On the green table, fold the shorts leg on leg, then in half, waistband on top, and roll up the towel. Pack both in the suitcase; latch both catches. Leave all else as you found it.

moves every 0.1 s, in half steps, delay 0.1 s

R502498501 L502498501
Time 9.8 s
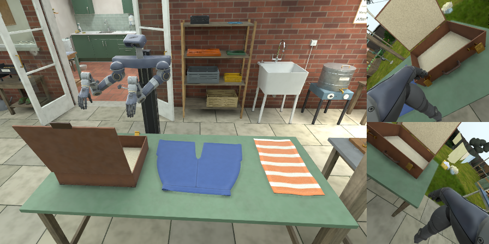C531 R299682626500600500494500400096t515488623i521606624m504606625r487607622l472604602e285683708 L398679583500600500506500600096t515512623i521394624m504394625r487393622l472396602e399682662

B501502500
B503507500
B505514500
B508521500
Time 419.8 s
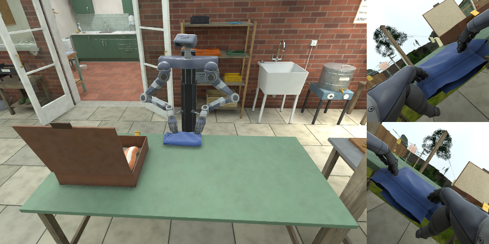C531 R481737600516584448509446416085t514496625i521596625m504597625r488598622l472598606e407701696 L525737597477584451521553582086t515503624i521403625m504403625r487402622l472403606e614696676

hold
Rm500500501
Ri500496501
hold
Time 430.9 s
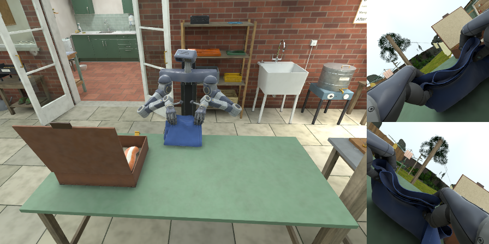C531 R481698572515581444510442419003t517541623i521560626m505558626r488553622l472554609e407714650 L521697569477581446521558578002t516459623i521441626m504443625r487447622l473446609e610706634

R495448452514500499500r500498500l500499500e507436451 L497450451514498499500i499519492
R495452450514502499500e510444457 L495452452514500499500
R496456456512502497500i499481492e514450464 L496456456512500499500r500501500
R498462464510500498500 L498462464510500500500
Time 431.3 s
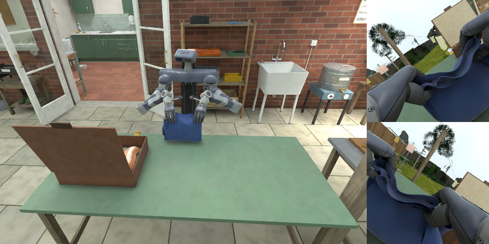C531 R480687561516587454509452413003t517541623i521560626m504557626r488551622l472553609e409699638 L520687558478587456522548585001t516459623i521441626m503443625r487448622l473447609e606691624

R498468474508500500500 L500470473508500500500
R498474482506500501500 L500474482508500500500t503474487
R500478490506500499500 L500478490506500501500
R499482494506500499500 L499484494504498499500
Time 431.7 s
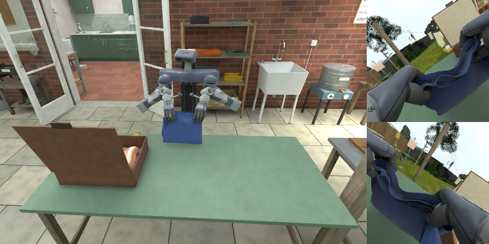C531 R480681555516590460509458410003t516540623i520560626m504557626r488551622l472553609e412691633 L520680552478590463522542588001t516459623i521441626m503443625r487448622l473447609e603684620

R500488498 L500488498502500500500
L500494500
hold
hold
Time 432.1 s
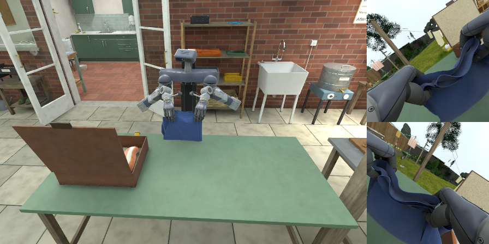C531 R480679554516591462509460409003t516540623i520560626m504557626r488551622l472553609e413688631 L520679551478591464522540589001t516459623i521441626m503443625r487448622l473447609e601682619

hold
hold
hold
hold
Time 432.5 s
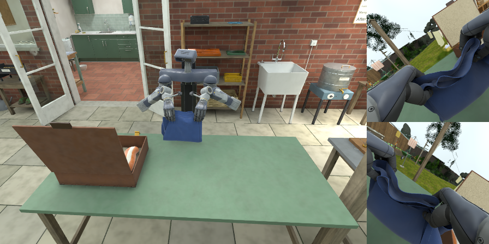C531 R480679554516591462509460409003t516540623i520560626m504557626r488551622l472553609e413688631 L520679551478591464522540589001t516459623i521441626m503443625r487448622l473447609e601682619

hold
hold
hold
hold
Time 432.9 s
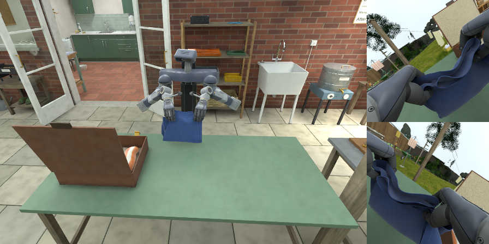C531 R480679554516591462509460409003t516540623i520560626m504557626r488551622l472553609e413688631 L520679551478591464522540589001t516459623i521441626m503443625r487448622l473447609e602682619

hold
hold
hold
hold
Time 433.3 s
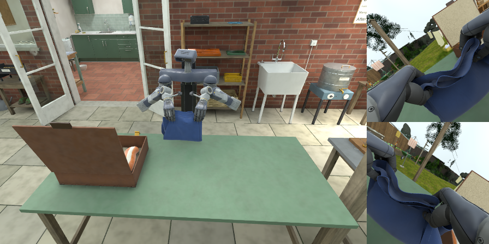C531 R480679554516591462509460409003t516540623i520560626m504557626r488551622l472553609e413688631 L520679551478591464522540589001t516459623i521441626m503443625r487448622l473447609e602682619

hold
hold
hold
hold
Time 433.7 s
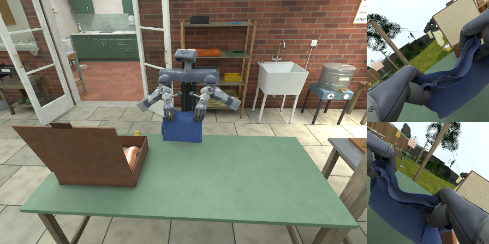C531 R480679554516591462509460409003t516540623i520560626m504557626r488551622l472553609e413688631 L520679551478591464522540589001t516459623i521441626m503443625r487448622l473447609e602682619

hold
hold
hold
hold
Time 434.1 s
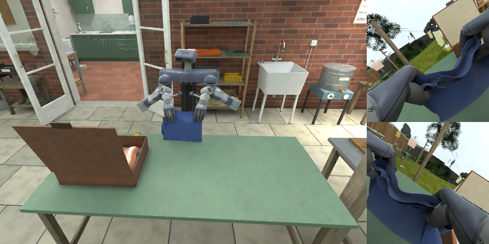C531 R480679554516591462509460409003t516540623i520560626m504557626r488551622l472553609e413688631 L520679551478591464522540589001t516459623i521441626m503443625r487448622l473447609e602682619

hold
hold
hold
hold
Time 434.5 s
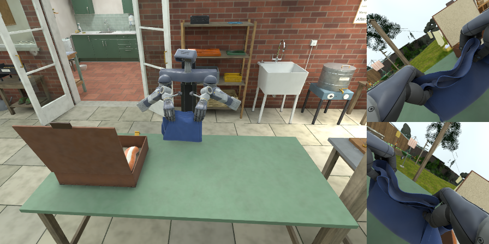C531 R480679554516591462509460409003t516540623i520560626m504557626r488551622l472553609e413688631 L520679551478591464522540589001t516459623i521441626m503443625r487448622l473447609e602682619

hold
hold
hold
hold
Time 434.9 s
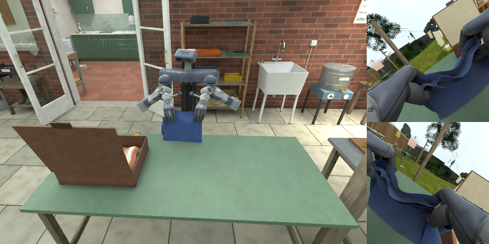C531 R480679554516591462509460409003t516540623i520560626m504557626r488551622l472553609e413688631 L520679551478591464522540589001t516459623i521441626m503443625r487448622l473447609e602682619

hold
hold
hold
hold
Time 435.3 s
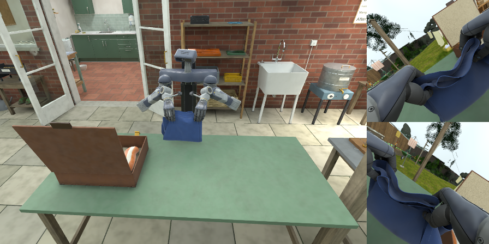C531 R480679554516591462509460409003t516540623i520560626m504557626r488551622l472553609e413688631 L520679551478591464522540589001t516459623i521441626m503443625r487448622l473447609e602682619

R499490502 L500490502
R499478502e500476500 L500476502e495480497
R500462502e500460500 L499462504e498464499
R501450504e501454498 L501452504e498456499
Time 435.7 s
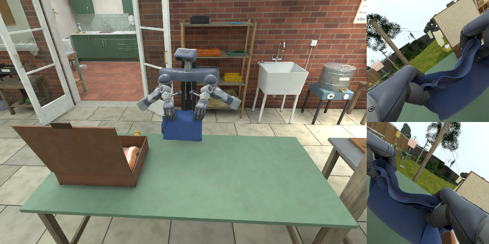C531 R480676554516591462509460409003t516540623i520560626m504557626r488551622l472553609e413686631 L520675551478591464522540589001t516459623i521441626m503443625r487448622l473447609e601680618

R501450504e503456497 L501452504e495458497
R500452502e501456498 L500454502e495458497
R499458502e502460500 L500458502e498460499
R499460502e502462500 L500458502e498460499
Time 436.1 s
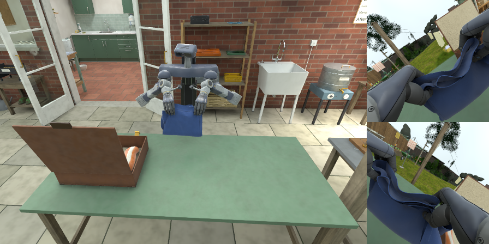C531 R480665554516591462509460409003t516540623i520560626m504557626r488551622l472553609e413676631 L520665551478591464522540589001t516459623i521441626m503443625r487448622l473447609e601670618

R499458504e502460500 L500458502e498460499
R501456504e502458500 L501458504e498458499
R500454502e502456500 L501456504e498458499
R500460502e500460500 L500460502e498460499
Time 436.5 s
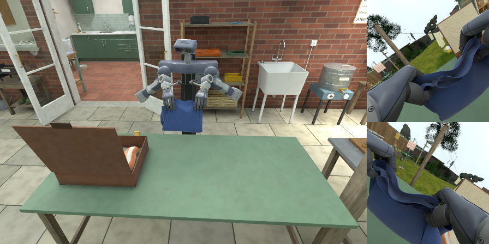C531 R480656554516591462509460409003t516540623i520560626m504557626r488551622l472553609e413667631 L520656551478591464522540589001t516459623i521441626m503443625r487448622l473447609e601661618

R499474504e499472502 L499474502e500470500
R499488504 L500488502
R500496502
hold
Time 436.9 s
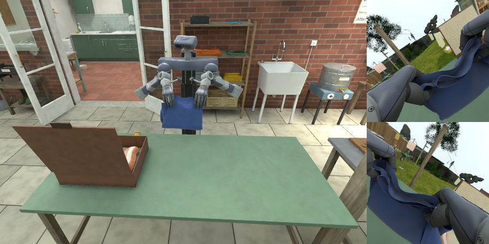C531 R480652554516591462509460409003t516540623i520560626m504557626r488551622l472553609e413660631 L520652551478591464522540589001t516459623i521441626m503443625r487448622l473447609e601654619

hold
L499496504
hold
B502498500
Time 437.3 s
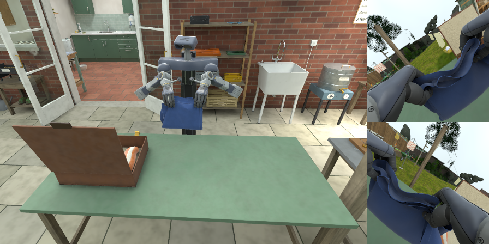C531 R480652554516591462509460409003t516540623i520560626m504557626r488551622l472553609e413661631 L520652551478591464522540589001t516459623i521441626m503443625r487448622l473447609e601654619

B506493500
B511486500
B516480500
B521474500
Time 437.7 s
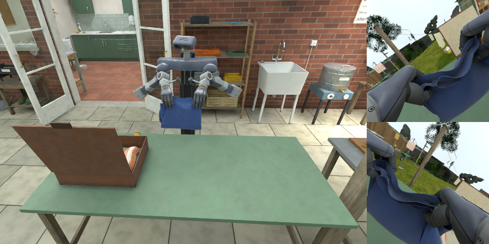C531 R476651552516591461509460409003t516540623i520560626m504557626r488551622l472553609e410660629 L516651549478591464522541589001t516459623i521441626m503443625r487448622l473447609e598654616

B525469500
B529464501
B532460501
B535456500
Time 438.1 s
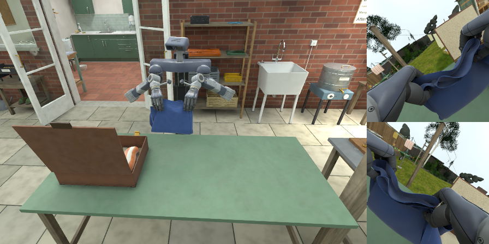C531 R460652541516591462509460409003t516540623i520560626m504557626r488551622l472553609e395661619 L500651538478591464522540589001t516459623i521441626m503443625r487448622l473447609e584654607

B537452500
B540450500
B542448501
B543447501
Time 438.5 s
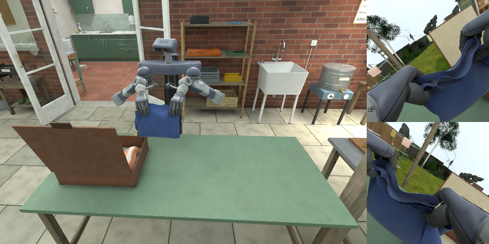C531 R437652526516591462509460409003t516540623i520560626m504557626r488551622l472553609e373660605 L477651523478591464522540589001t516459623i521441626m503443625r487448622l473447609e561654592

B543446501
B543446500
B542447500
B541448500
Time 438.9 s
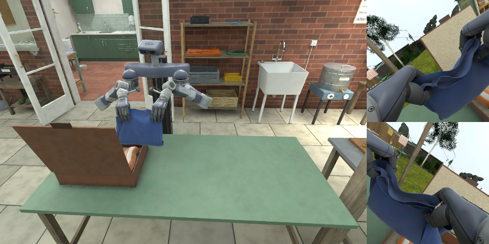C531 R411652509517591462510460409003t516540623i520560626m504557626r488551622l472553609e347660588 L451652506478591464522540589001t516459623i521441626m503443625r487448622l473447609e535654576

B539450501
B537453501
B534457500
B531462500
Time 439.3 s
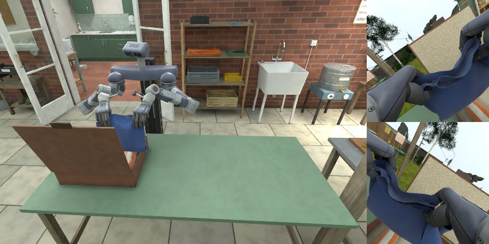C531 R387652494517591462510460409003t516540623i520560626m504557626r488551622l472553609e323660572 L428652491478591464522540589001t516459623i521441626m503443625r487448622l473447609e512654560

B527466500
B523471500
B519476500
B515482501
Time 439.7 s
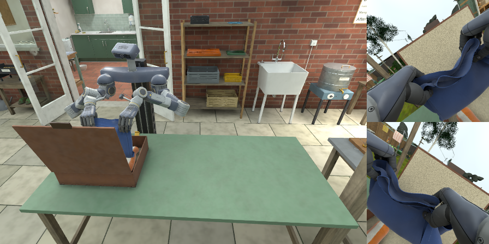C531 R372652483517591462510460409003t516540623i520560626m504557626r488551622l472553609e306660561 L412652481479591464522540589001t516459623i521441626m503443625r487448622l473447609e495654549

B510488501
B505494500
hold
hold
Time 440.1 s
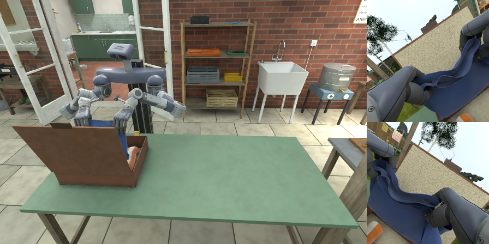C531 R367652480517591462510460409003t516540623i520560626m504557626r488551622l472553609e300660557 L407652477479591464521540589001t516459623i521441626m503443625r487448622l473447609e489654545

hold
hold
hold
hold
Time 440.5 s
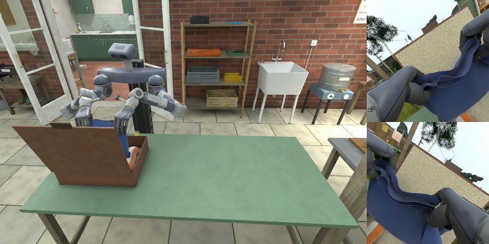C531 R368652480517591462510460409003t516540623i520560626m504557626r488551622l472553609e300660557 L408651478478591464521540589001t516459623i521441626m503443625r487448622l473447609e489654545

hold
hold
L501498504
hold
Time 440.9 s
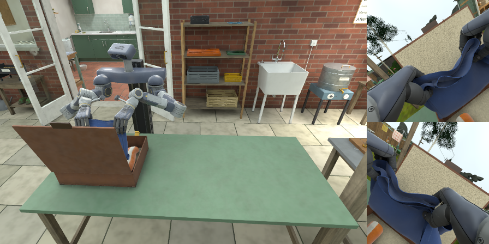C531 R368652480517591462510460409003t516540623i520560626m504557626r488551622l472553609e300660557 L408651478478591464521540589001t516459623i521441626m503443625r487448622l473447609e489654545

hold
hold
hold
hold
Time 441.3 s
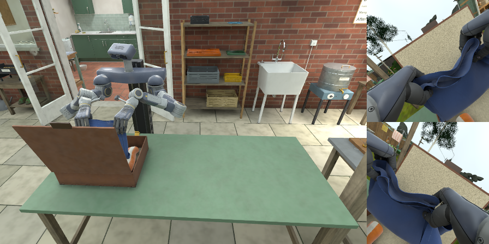C531 R368652480517591462510460409003t516540623i520560626m504557626r488551622l472553609e300660557 L408652477478591464521540589001t516459623i521441626m503443625r487448622l473447609e489654545

hold
hold
hold
hold
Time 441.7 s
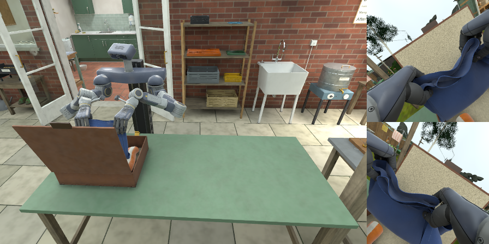C531 R368652480517591462510460409003t516540623i520560626m504557626r488551622l472553609e300660557 L408652478478591464521540589001t516459623i521441626m503443625r487448622l473447609e489654545

hold
hold
hold
hold
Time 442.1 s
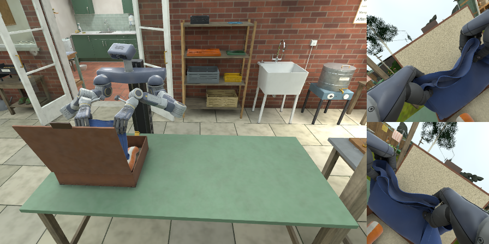C531 R368652480517591462510460409003t516540623i520560626m504557626r488551622l472553609e300660557 L408652478478591464521540589001t516459623i521441626m503443625r487448622l473447609e489654545

R464508496 L464508496
R430518490 L430518490
R417526488 L417526488
R425528489e471526535 L425528489e449500473
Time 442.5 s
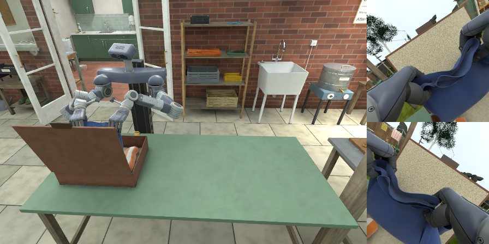C531 R358655478517591462510460409003t516540623i520560626m504557626r488551622l472553609e297664560 L398655476478591464521540589001t516459623i521441626m503443625r487448622l473447609e483655542

R438530490500502500500e475524533 L436530490500500500500e454502480
R447534492 L447534492e455510484
R455536494 L455538492e462514488
R461540493500502500500 L461540491500502500500
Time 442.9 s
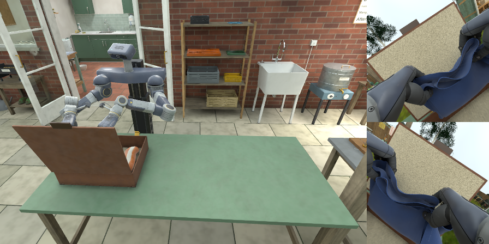C531 R344662476516591462509460409003t516540623i520560626m504557626r488551622l472553609e291670568 L384662473479591465522540589001t516459623i521441626m503443625r487448622l473447609e472655537

R470542493 L470542493
R478544495 L478544495
R486550495 L488552494
R490556494 L492556494
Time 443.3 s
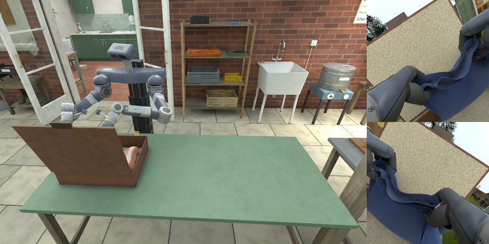C531 R337673474516591462508460409003t516540623i520560626m504557626r488551622l472553609e290677573 L377673471479591465523540589001t516459623i521441626m503443625r487448622l473447609e467660536

R495558495e506530517 L495558495e497528507
R498556499e504526518 L498556499e499526506
R500544508 L500546508e502526508
R502532518 L503532520e504520507
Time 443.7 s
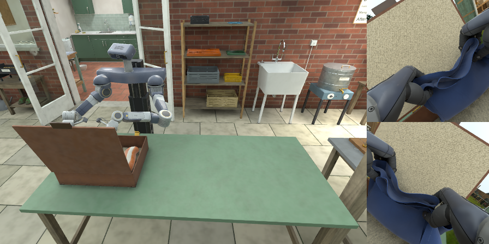C531 R336686472516591462508460409003t516540623i520560626m504557626r488551622l472553609e291684577 L376686469479591465522540589001t516459623i521441626m503443625r487448622l473447609e466667538

R503522530 L503520530
R503516540 L505518538
R505514546 L505514546
R504514551 L504514551
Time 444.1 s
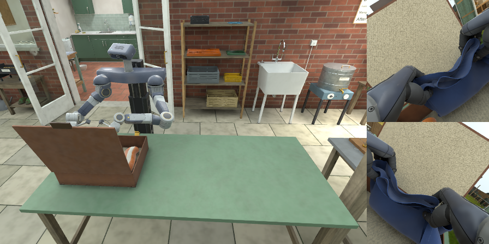C531 R336691479516591461508460409003t516540623i520560626m504557626r488551622l472553609e291690583 L377691476478591465522540589001t516459623i521441626m503443625r487448622l473447609e468672540

R504518552 L502520553e509518510
R504524552502500500500 L504526552e509520512
R504528552504500499500 L504530551502500500500e507524513
R504532551 L504532551504500501500e505524513
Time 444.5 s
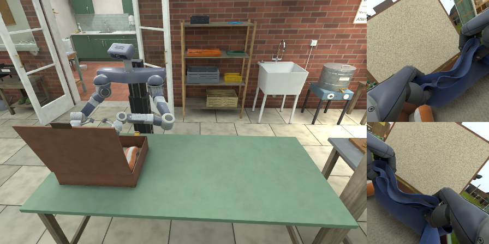C531 R337696491516591462508460409003t516540623i520560626m504557626r488551622l472553609e292697593 L377696488478591465522540589001t516459623i521441626m503443625r487448622l473447609e470677542

R503536547504498501500 L505536546506500501500
R504540542506498501500 L504540542506500499500
R503542538508500500500 L503544538508500498500
R501544533510500500500e514516534 L502542534508500498500
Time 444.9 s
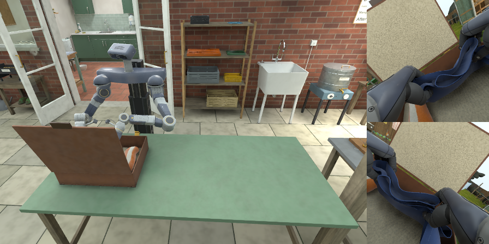C531 R337705500517592465509464407003t516540623i520560626m504557626r488551622l472553609e296704603 L377705497478592469522536591001t516459623i521441626m503443625r487448622l473447609e472683546

R502540528510500500500e510510526 L502540528508500498500
R502536524508500500500e509510521 L503538522508500500500
R502534518508500500500 L502534518510500500500
R501530514510500500500 L501530514510500500500
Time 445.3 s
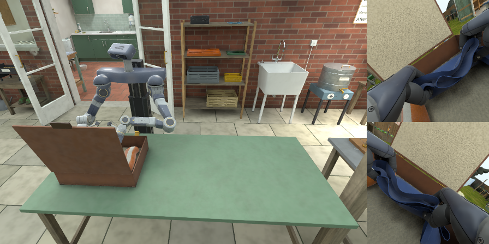C531 R338714506517594471508470405003t516540623i520560626m504557626r488551622l472553609e299708610 L378714503479594475522530593001t516459623i521441626m503443625r487448622l473447609e472687549

R502516510t503527487 L502516508e500500502
R501504504 L501504504
R500498502
hold
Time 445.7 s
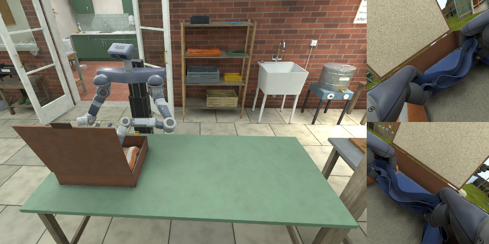C531 R338718507517595475508473404003t516540623i520560626m504557626r488551622l472553609e300709612 L378718505479595478522527594001t516459623i521441626m503443625r487448622l473447609e472688550

hold
hold
hold
R502496501
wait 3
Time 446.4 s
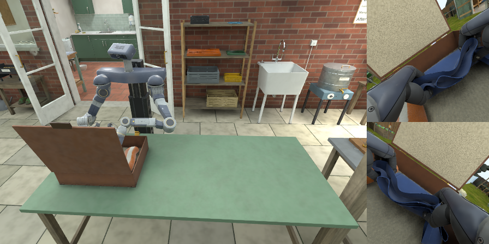C531 R338717507517595475508473404003t516540623i520560626m504557626r488551622l472553609e300709612 L378718505479595478522527594001t516459623i521441626m503443625r487448622l473447609e472688550

R502508501502500500500 L502508500502500500500
R502518500504500499500 L502518500504500499500
R501522498504500499500 L502522500504500501500
R500520500504500499500 L500522500504500501500
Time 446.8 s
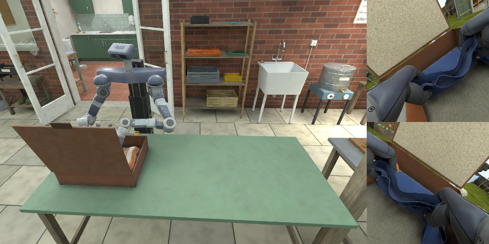C531 R338720507517596477508475404003t516540623i520560626m504557626r488551622l472553609e301709612 L378720504479596480523525594001t516459623i521441626m503443625r487448622l473447609e472689551

R502518500504500499500 L500520500504500499500
R502518500504500499500 L502518500504500499500
R500518500504500501500 L501516498
R500518500 L501516498502500500500
